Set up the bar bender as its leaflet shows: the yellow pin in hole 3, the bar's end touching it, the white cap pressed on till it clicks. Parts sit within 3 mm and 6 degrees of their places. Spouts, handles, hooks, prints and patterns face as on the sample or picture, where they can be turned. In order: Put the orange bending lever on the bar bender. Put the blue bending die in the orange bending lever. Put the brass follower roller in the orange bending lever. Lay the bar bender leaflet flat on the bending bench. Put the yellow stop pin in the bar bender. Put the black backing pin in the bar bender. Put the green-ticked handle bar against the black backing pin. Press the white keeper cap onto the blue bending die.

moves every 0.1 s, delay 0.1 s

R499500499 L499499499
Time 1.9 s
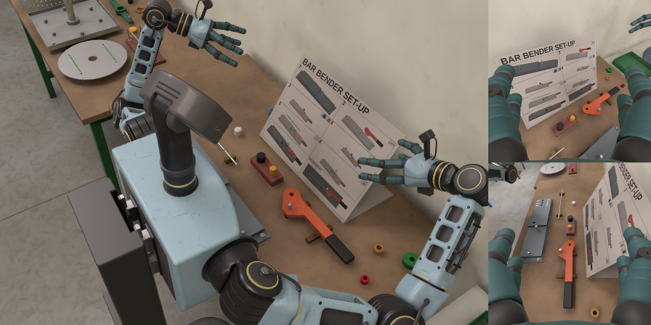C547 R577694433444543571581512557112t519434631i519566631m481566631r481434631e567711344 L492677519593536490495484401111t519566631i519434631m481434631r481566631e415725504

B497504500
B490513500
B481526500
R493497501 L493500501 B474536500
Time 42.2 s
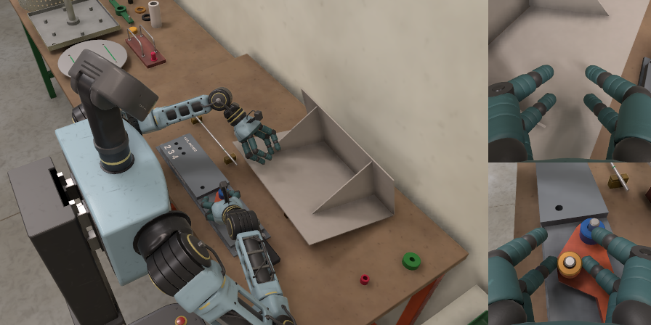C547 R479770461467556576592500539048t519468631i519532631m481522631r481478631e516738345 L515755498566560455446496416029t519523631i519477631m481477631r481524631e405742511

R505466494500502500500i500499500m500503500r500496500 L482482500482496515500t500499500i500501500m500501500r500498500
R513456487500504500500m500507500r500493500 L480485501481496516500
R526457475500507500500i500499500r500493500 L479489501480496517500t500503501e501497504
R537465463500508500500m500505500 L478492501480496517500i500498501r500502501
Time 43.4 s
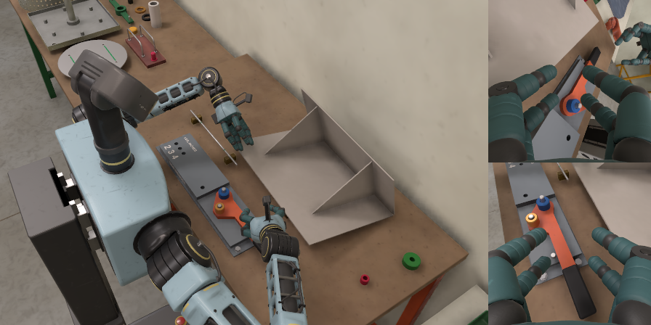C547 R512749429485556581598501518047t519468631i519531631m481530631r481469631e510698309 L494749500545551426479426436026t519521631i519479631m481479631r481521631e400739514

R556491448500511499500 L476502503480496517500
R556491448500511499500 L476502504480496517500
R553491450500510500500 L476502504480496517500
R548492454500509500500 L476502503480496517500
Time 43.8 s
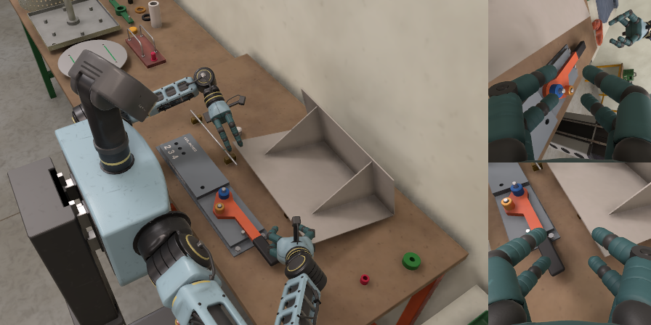C547 R530747413495557582600500506047t519468631i519531631m481530631r481469631e502684304 L487749501540542418496412453026t519521631i519479631m481479631r481521631e396738514

R538493463500507500500 L476502503480496517500
R527495473 L476502503481496516500
R516497484 L477502503482497516500
L479502503483497514500e490501495
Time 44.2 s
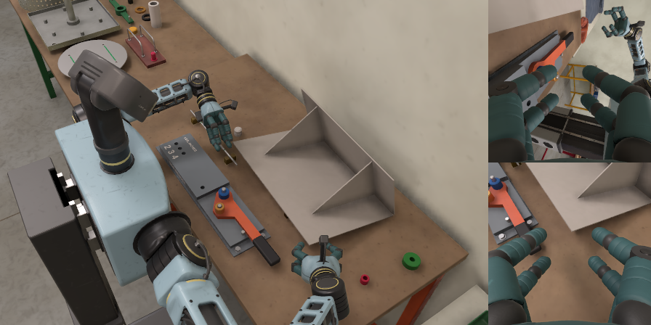C547 R542745402500557582600500499047t519468631i519531631m481530631r481469631e498682302 L479750502537530412515405474026t519521631i519479631m481479631r481521631e392738513

L485501502488498510500e494502496
R500499499
hold
hold
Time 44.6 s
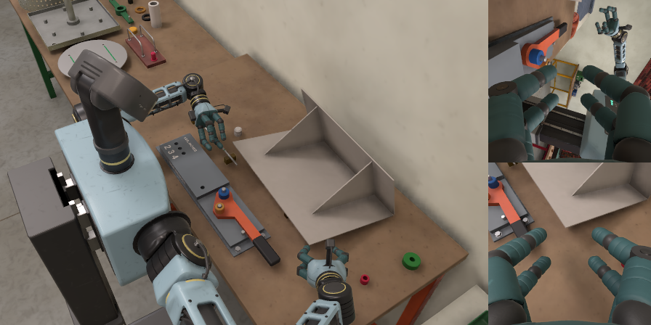C547 R544745400501557582600500499047t519468631i519531631m481530631r481469631e498682302 L475750503537523410526404486026t519521631i519479631m481479631r481521631e390738512

hold
hold
hold
hold
R498500500
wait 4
B501506494
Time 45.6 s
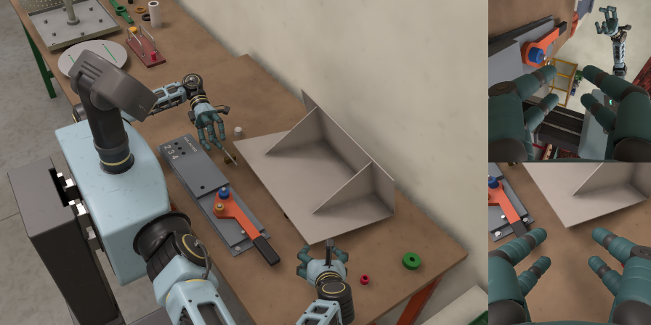C547 R543745400501557582600500499047t519468631i519531631m481530631r481469631e498682302 L475750503536523410526404486026t519521631i519479631m481479631r481521631e390738512

B503517484
B506529472
B508539461
B510547453
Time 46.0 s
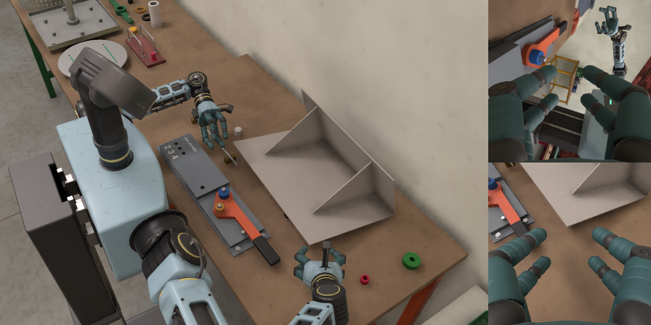C547 R540745401506557582600500493047t519468631i519531631m481530631r481469631e486682307 L478750507531523408525405484026t519521631i519479631m481479631r481521631e395738525

B512554446
B514558442
B514561439
B514560439
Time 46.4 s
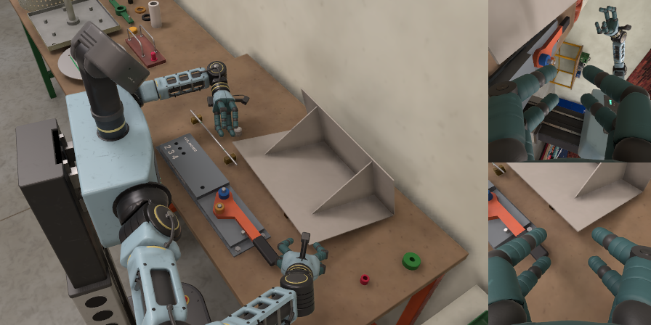C547 R531745405519557580597500476047t519468631i519531631m481530631r481469631e461682322 L487750521515523404522404481026t519521631i519479631m481479631r481521631e409738552

B513558442
B512553447
B510546454
B508537463
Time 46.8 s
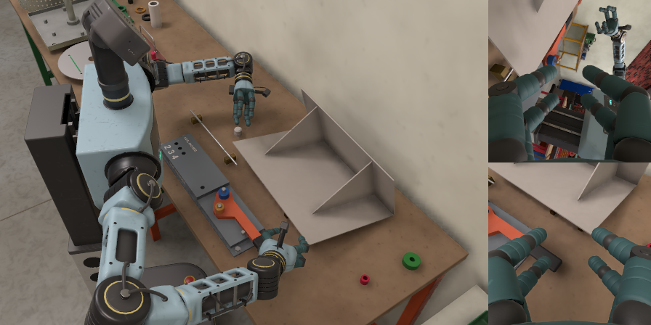C547 R522745412533557575592500460047t519468631i519531631m481530631r481469631e441682340 L499750533498523403519404477026t519521631i519479631m481479631r481521631e427738575

B506527473
B503515484
hold
hold
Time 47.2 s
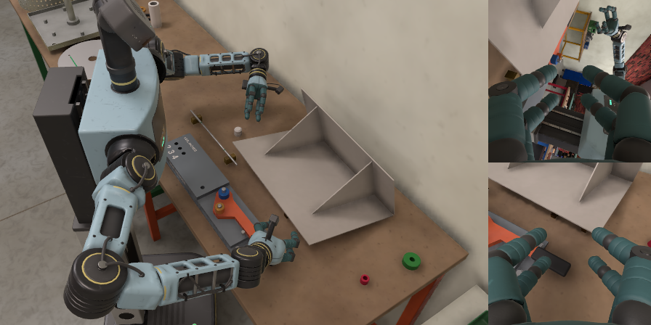C547 R520745415538557573589500454047t519468631i519531631m481530631r481469631e434682346 L505750537491523403517404476026t519521631i519479631m481479631r481521631e433738582

hold
hold
hold
hold
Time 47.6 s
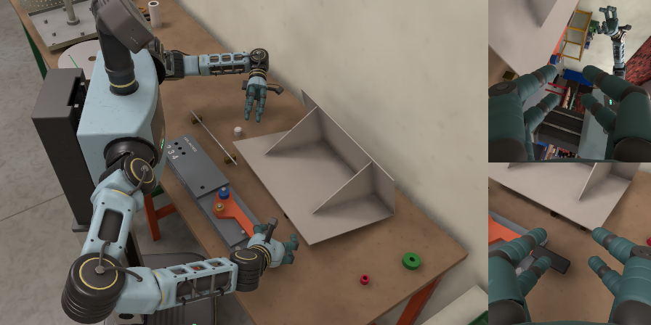C547 R519745413538557573589500454047t519468631i519531631m481530631r481469631e434682346 L505750535492523403517405476026t519521631i519479631m481479631r481521631e433738582

hold
hold
L500508503502501500500
L501518507504502500500
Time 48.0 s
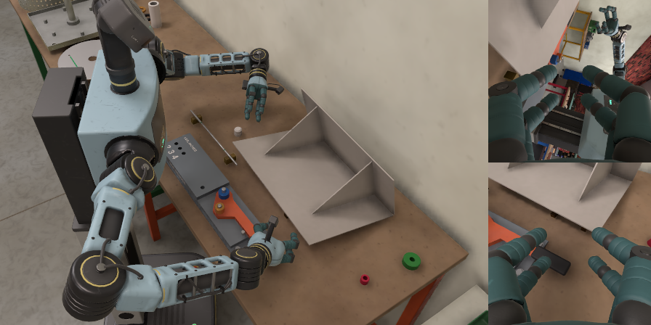C547 R519745414538557573589500454047t519468631i519531631m481530631r481469631e434682346 L505750536492523403517404476026t519521631i519479631m481479631r481521631e433738582

L502528511506502500500
L502535513507502499500
L502539511508502499500
L502541508508503499500
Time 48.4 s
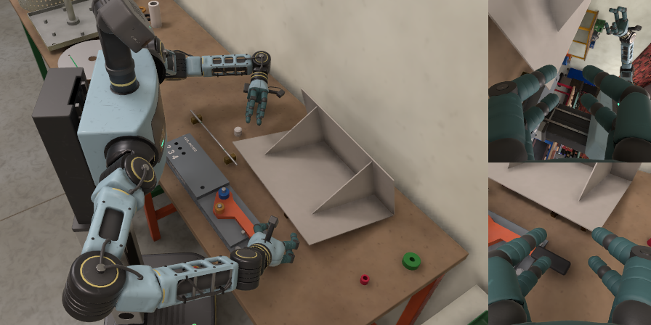C547 R519745414538557573589500454047t519468631i519531631m481530631r481469631e434682346 L505759539490528405516406470026t519521631i519479631m481479631r481521631e436739582

L501537503508502500500
L501531501507502500500
L500520500
L499511500
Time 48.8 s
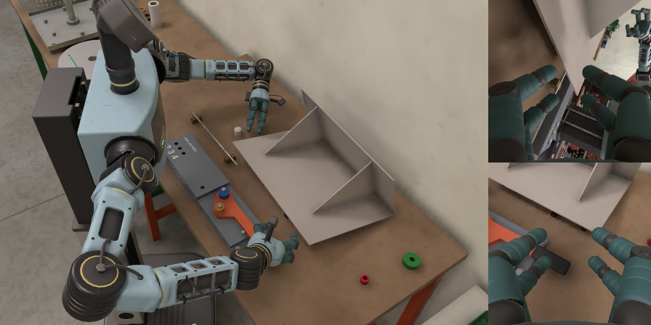C547 R519745414538557573589500454047t519468631i519531631m481530631r481469631e434682346 L506771540487536407516409463026t519521631i519479631m481479631r481521631e439740580

L499504500
hold
hold
hold
L499499492
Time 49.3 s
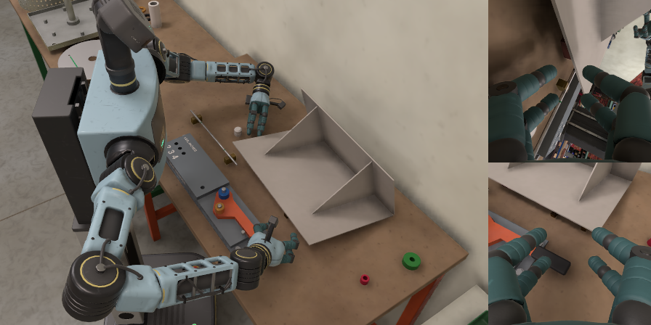C547 R519745414538557573589500454047t519468631i519531631m481530631r481469631e434682346 L506773540487537408515409461026t519521631i519479631m481479631r481521631e439740580

L498499485499500500500
L497499478496499500500
L496499476494499500500
L496499474493499500500
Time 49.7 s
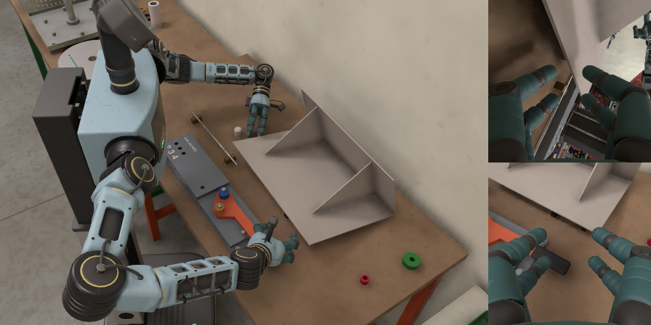C547 R519745414538557573589500454047t519468631i519531631m481530631r481469631e434682346 L506772536487535407515408463026t519521631i519479631m481479631r481521631e437741579

L496498474493499500500
L496498475494499500500
L497498478494499500500
L497499485496499500500
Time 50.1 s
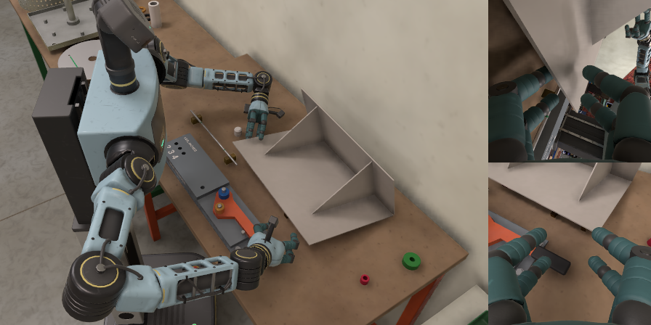C547 R519745414538557573589500454047t519468631i519531631m481530631r481469631e434682346 L505772528488529405516406470026t519521631i519479631m481479631r481521631e436744576

L498499492
hold
hold
hold
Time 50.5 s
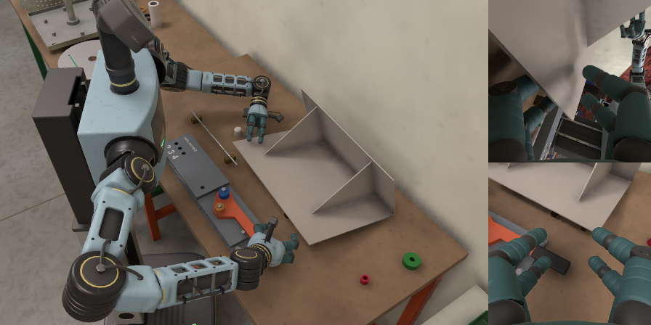C547 R519745414538557573589500454047t519468631i519531631m481530631r481469631e434682346 L505772525489526404516405472026t519521631i519479631m481479631r481521631e435745575

Lt500496500i500505500m500504500r500495500
hold
Lt500496500i500505500m500504500r500495500
Lt500496500i500505500m500504500r500495500
Lt500496500i500505500m500504500r500495500
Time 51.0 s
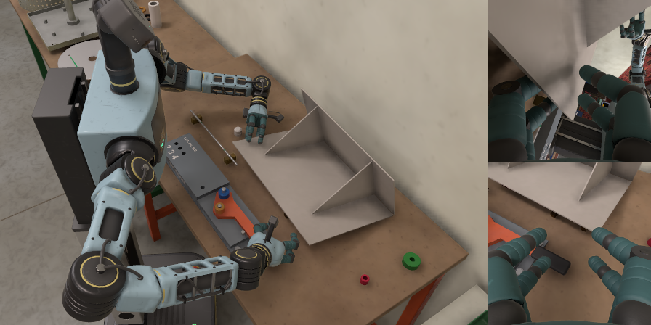C547 R519745414538557573589500454047t519468631i519531631m481530631r481469631e434682346 L505772525489526404516405472017t519517631i519484631m481483631r481516631e435745575

Lt500496500i500505500m500504500r500495500
Lt500496500i500505500m500504500r500495500
Lt500496500i500505500m500504500r500495500
Lt500496500i500505500m500504500r500495500
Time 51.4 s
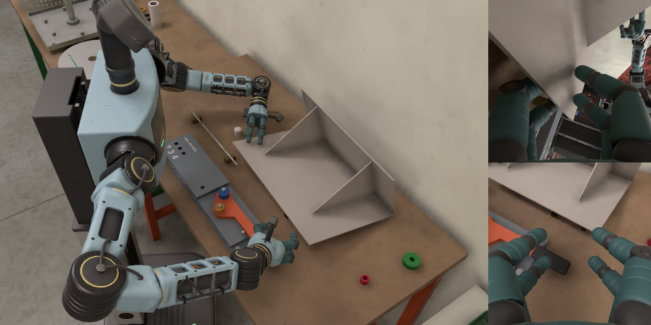C547 R519745414538557573589500454047t519468631i519531631m481530631r481469631e434682346 L505772525489526404516405472006t519512631i519489631m481488631r481511631e435745575

Lt500496500i500505500m500504500r500495500
Lt500496500i500500499m500504500r500500499
Lt500499500i500503499m500501500r500497499
Lt500493497i500514494m500511495r500486494
Lt500486492i500524487m500521488r500476487
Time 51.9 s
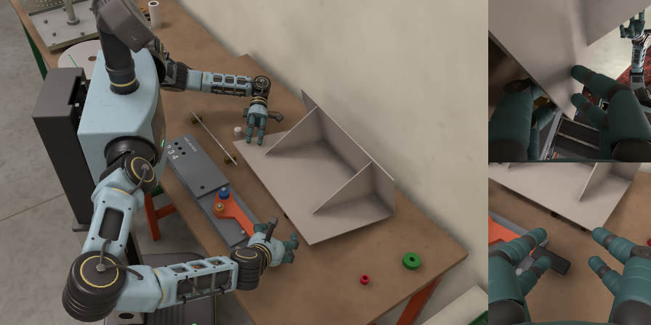C547 R519745414538557573589500454047t519468631i519531631m481530631r481469631e434682346 L505772525489526404516405472001t519509631i519491632m481491631r481509631e435745575

Lt500482489i500529481m500527483r500472482
L499500500t500484491i500528482m500526484r500473483
Li500528482
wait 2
L500496501499500501500
L501492501498500503500
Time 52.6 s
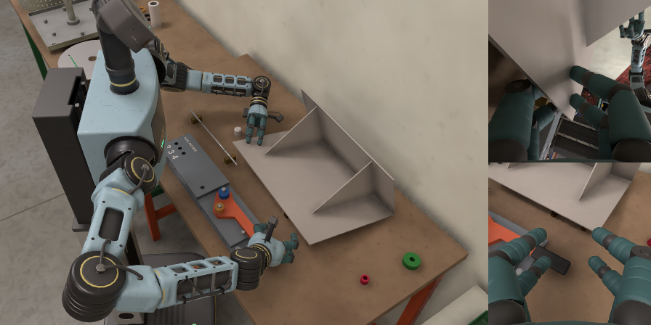C547 R519745414538557573589500454047t519468631i519531631m481530631r481469631e434682346 L505771525489525404517405473000t519506630i519493631m481492630r481506630e435745575

L502484502497500506500
L503478502496500509500
L502473503494500511500
L499469502493500512500
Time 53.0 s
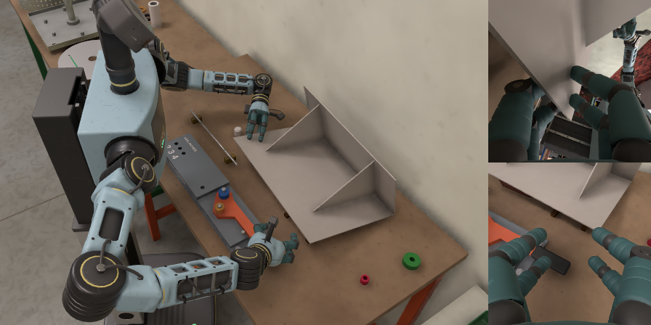C547 R519745414538557573589500454047t519468631i519531631m481530631r481469631e434682346 L506766525487520403524406477000t519507630i519493631m481492630r481506630e437744576

L495468501492499514500
L490467500492499514500e493499502
L486467499491499515500
L483467498491499515500
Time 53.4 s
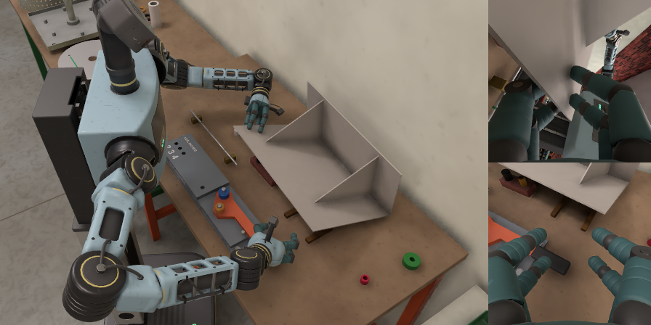C547 R519745414538557573589500454047t519468631i519531631m481530631r481469631e434681346 L504755525486510401539409485000t519507630i519493631m481492630r481506630e435743577

L480468497491499515500m500526483r500475485
L479469496491499515500
L478470497491499515500
L478472498490498515500
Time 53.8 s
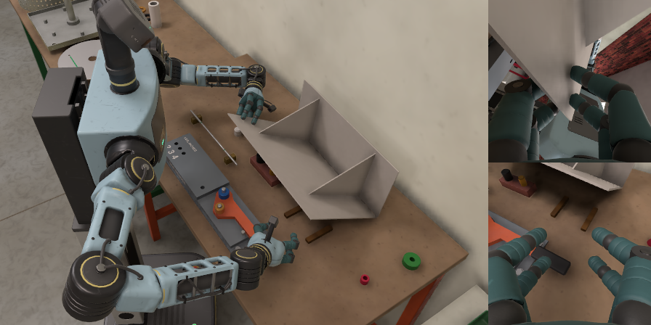C547 R519745414538557573589500454047t519468631i519531631m481530631r481469631e434681346 L498745524487499401553416494000t519507630i519493631m481492630r481506630e428742579

L479473499490498515500
L480474500490498515500
L483475501490499515500
L487476503490499516500
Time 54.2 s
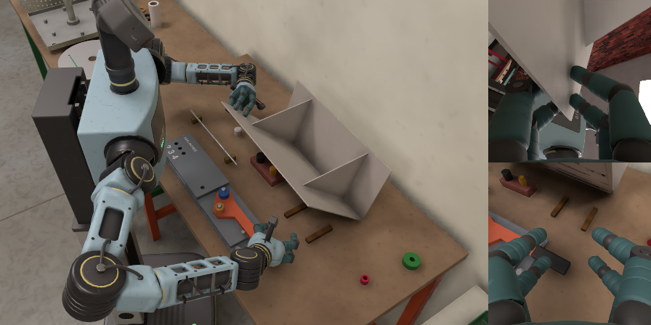C547 R519745414538557573589500454047t519468631i519531631m481530631r481469631e434681346 L492737524491486401567426505000t519507630i519493631m481492630r481506630e420741580

L493477506490499516500
L499479509489499516500
L506481512490500515500
L511484513490500514500
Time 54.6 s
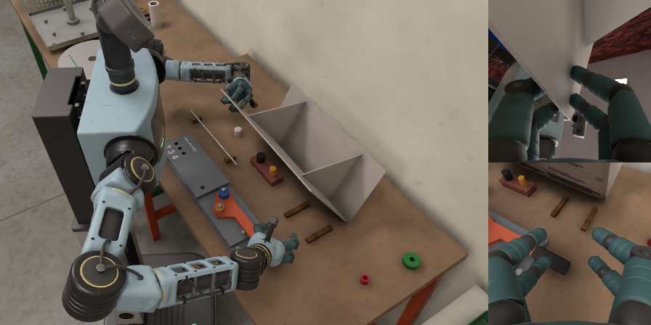C547 R519745414538557573589500454047t519468631i519531631m481530631r481469631e435682346 L491730526496474403578439513000t519507630i519493631m481492630r481506630e417740580

L514487513492500512500
L514490511493500509500
L510494508496500506500
hold
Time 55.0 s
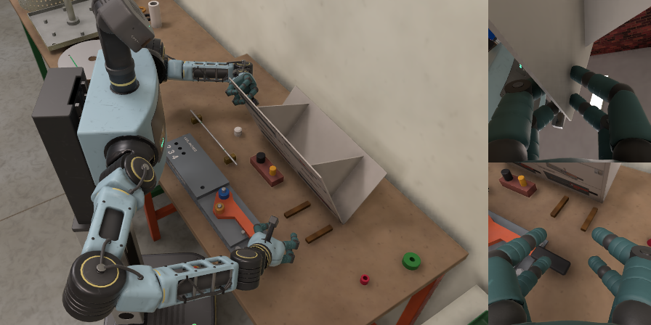C547 R519745414538557573589500454047t519468631i519531631m481530631r481469631e434681346 L496726530499467406585450517000t519507630i519493631m481492630r481506630e420740581

L502498502
hold
hold
L499500500500500500500
L500499500
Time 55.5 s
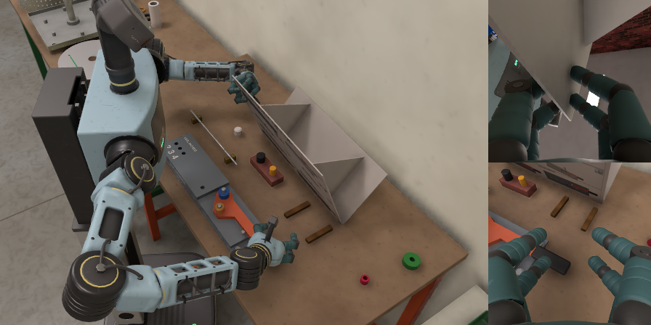C547 R519745414538557573589500454047t519468631i519531631m481530631r481469631e434681346 L496726531500466406585451518000t519507630i519493631m481492630r481506630e420740581

L504497503498500503500
L510495507497500506500
L518493512494500509500
L525492516492500513500
L531491519490499515500
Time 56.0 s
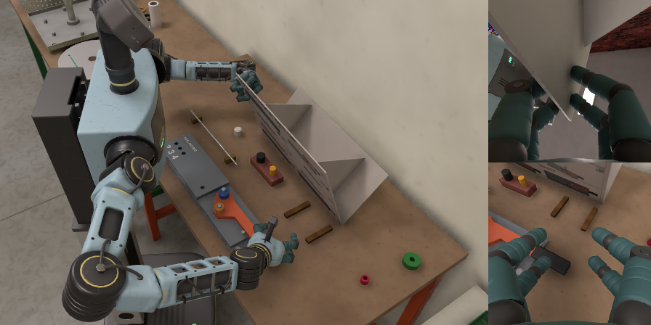C547 R519745414538557573589500454047t519468631i519531631m481530631r481469631e434681346 L500724533502462408588458520000t519507630i519493631m481492630r481506630e424740581

L535492522489499517500
L537494523489499518500
L538497524489499519500
L538500525489499519500
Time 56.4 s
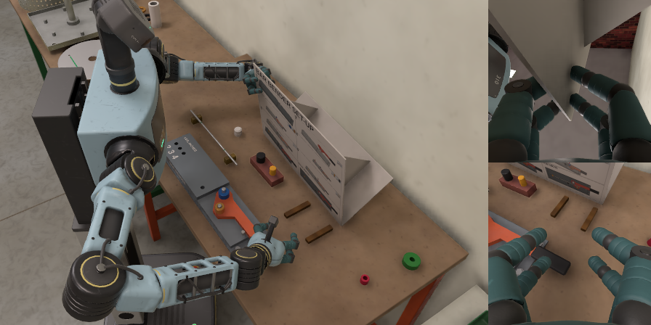C547 R519745414538557573589500454047t519468631i519531631m481530631r481469631e434681346 L512722540511453413594477524000t519507630i519493631m481492630r481506630e431741580

L538503525488499519500
L538506525488499519500
L537508524488499519500
L535510523489499518500
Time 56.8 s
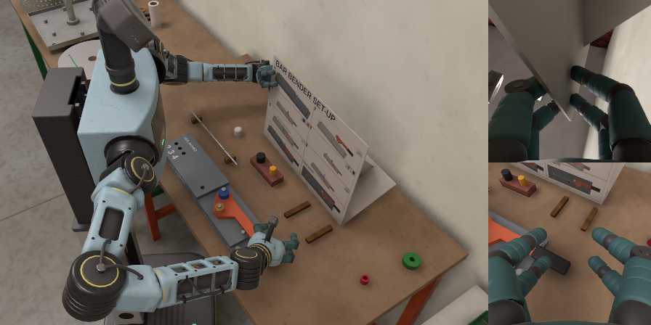C547 R519745414538557573589500454047t519468631i519531631m481530631r481469631e434681346 L525723548522445419597500526000t519507630i519493631m481492630r481506630e439741578

L532512522489499517500t500485492m500527482r500475485
L529513519490499516500
L525513517491499514500
L520512514493500512500
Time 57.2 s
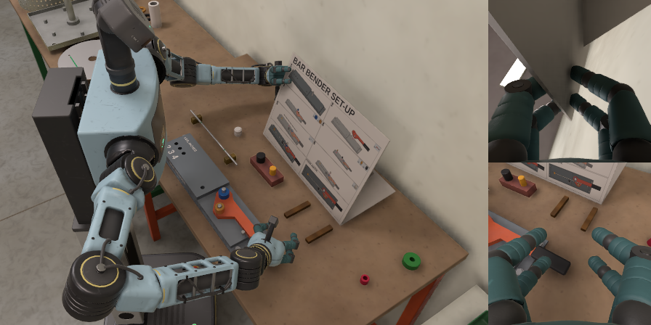C547 R519745414538557573589500454047t519468631i519531631m481530631r481469631e434681346 L535726555533441426594521526000t519507630i519493631m481493630r481506631e446741576

L516511512494500509500
L512509509495500507500
L509507506496499505500
L505504504498499503500
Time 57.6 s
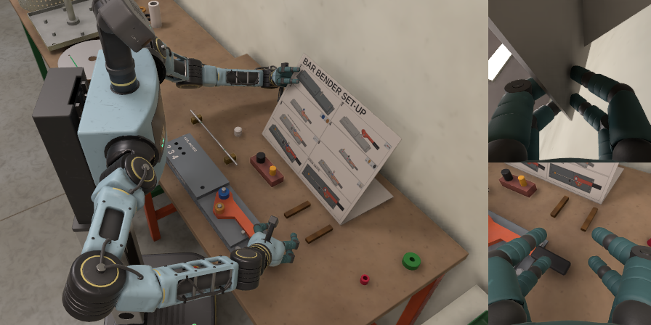C547 R519745414538557573589500454047t519468631i519531631m481530631r481469631e434681346 L541730559539440430592532524000t519507630i519493631m481493630r481506631e450741574

hold
L499500501500500501500
hold
hold
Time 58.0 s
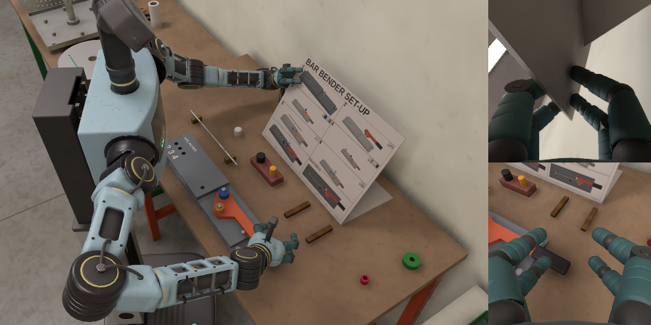C547 R519745414538557573589500454047t519468631i519531631m481530631r481469631e434681346 L542731559541441431591535524000t519507630i519493631m481493630r481506631e450741574

hold
L499500500t500489495i500522488m500521488r500480490
Lt500496498i500508496m500507496r500493497
Lt500501500i500499500m500499500r500501500
Lt500503500i500497500m500497500r500503500
Lt500505500i500496500m500496500r500505500
Lt500518500i500482499m500483500r500519499
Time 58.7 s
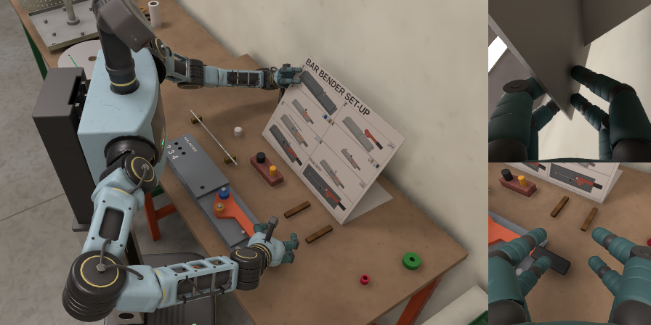C547 R519745414538557573589500454047t519468631i519531631m481530631r481469631e434681346 L542731559541441431591535524003t519510630i519490631m481489631r481509631e450741574

Lt500518501i500481500m500482501r500519500
Li500486500m500487500r500514500
Lm500494500
Lt500501500
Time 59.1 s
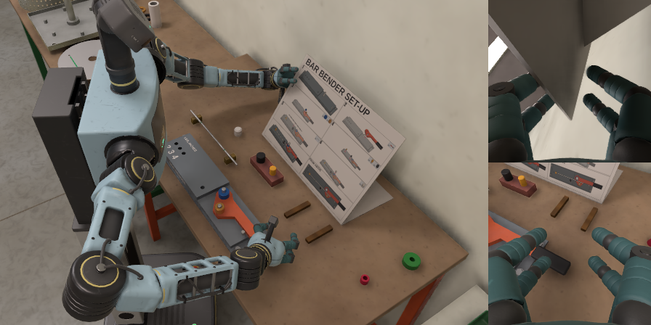C547 R519745414538557573589500454047t519468631i519531631m481530631r481469631e434681346 L542731559541441431591535524038t519527631i519473631m481473631r481527631e450741574

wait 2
L498499501
L495499506
L490499514
L482499527
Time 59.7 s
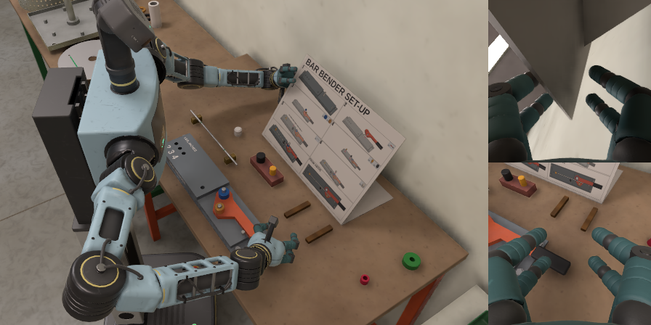C547 R519745414538557573589500454047t519468631i519531631m481530631r481469631e434681346 L542731560541441431591535524039t519528631i519472631m481472631r481528631e450740575

L475500538
L466501543
L459502540501499498500
L456504524509493492500
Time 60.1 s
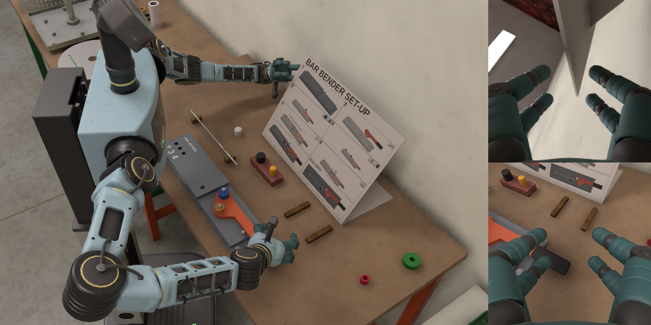C547 R519745414538557573589500454047t519468631i519531631m481530631r481469631e434681346 L534731572542441431590535524039t519528631i519472631m481472631r481528631e445738579

L456505505519485485500
L459506488529479477500
L462507478537475472500
L465507474541475468500
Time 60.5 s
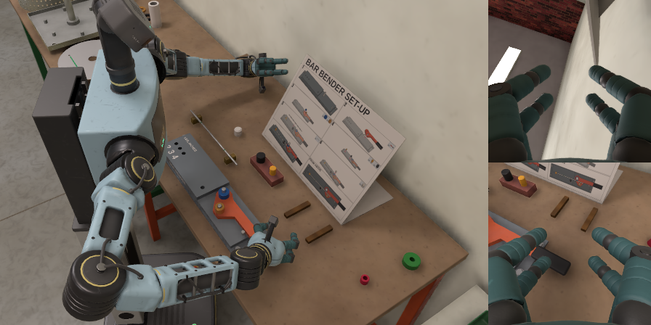C547 R519745414538557573589500454047t519468631i519531631m481530631r481469631e434681346 L521733574544449426589513544039t519528631i519472631m481472631r481528631e428737583

L466507472544476466500
L468507471545479464500
L471507469546482463500
L476507466546485462500
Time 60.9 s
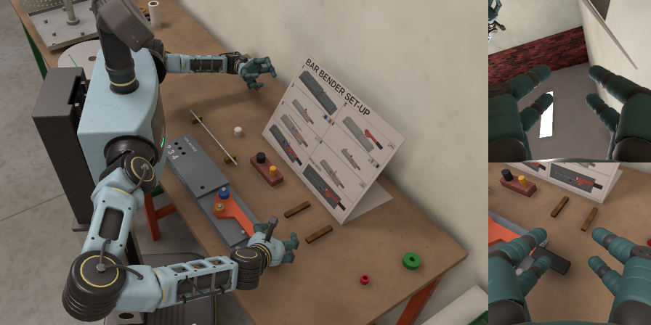C547 R519745414538557573589500454047t519468631i519531631m481530631r481469631e435682346 L511736565550469419569458559039t519528631i519472631m481472631r481528631e412736583

L481508463546488461500
L488508461547491461500
L494507460547494461500
L501506460547497461500
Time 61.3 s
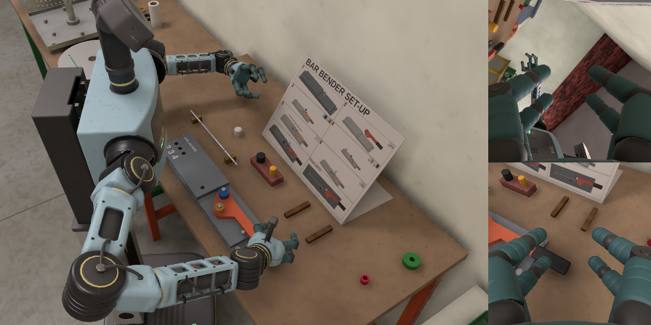C547 R519745414538557573589500454047t519468631i519531631m481530631r481469631e435682346 L505739553552490415534412532039t519528631i519472631m481472631r481528631e403738578

L506506460547500461500
L511506460547503461500
L514505460547506461500
L516504461547509462500
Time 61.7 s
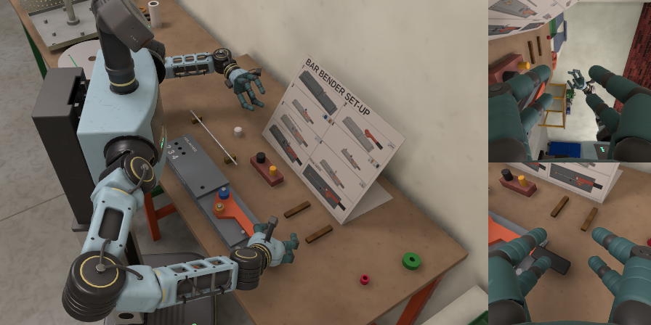C547 R519745414538557573589500454047t519468631i519531631m481530631r481469631e435682346 L507742540552512416493402482039t519528631i519472631m481472631r481528631e404739576

L517504462547512462500
L518504462547516463500
L519504462546518464500
L519504461545521465500
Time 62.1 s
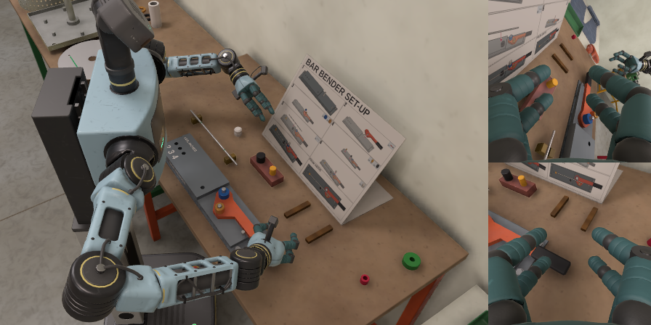C547 R519745414538557573589500454047t519468631i519531631m481530631r481469631e435681346 L513744527550533420452434442039t519528631i519472631m481472631r481528631e412738581

L518505463544523467500
L515504468538522472500
L512503475531519478500
L507502485520513486500
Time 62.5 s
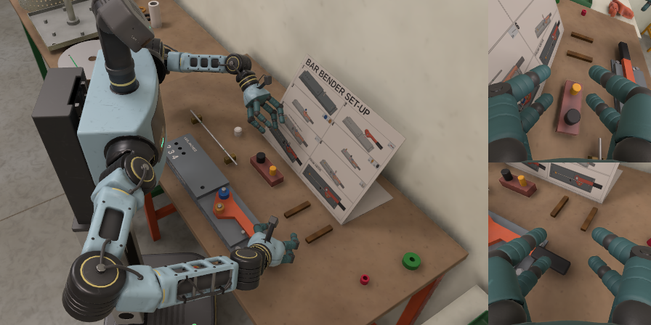C547 R519745414538557573589500454047t519468631i519531631m481530631r481469631e434681346 L519746516547551428422485439039t519528631i519472631m481472631r481528631e426734586

hold
hold
hold
L499500500
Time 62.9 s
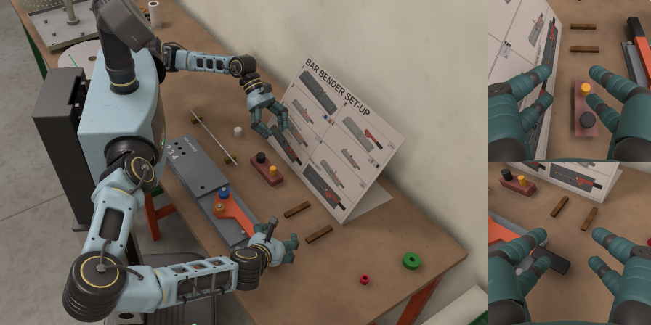C547 R519745414538557573589500454047t519468631i519531631m481530631r481469631e434681346 L520746513546556431417500445039t519528631i519472631m481472631r481528631e430733587

hold
B499499501
B495495510
B487486525
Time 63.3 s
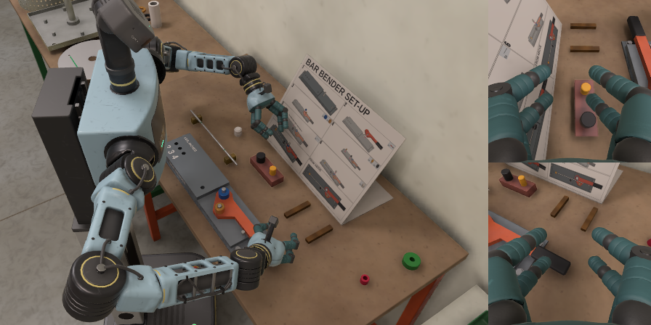C547 R520745414537557573589500455047t519468631i519531631m481530631r481469631e435681346 L520747514546556431417500444039t519528631i519472631m481472631r481528631e428733586

B479476542
B473468555
B469464562
B468463564
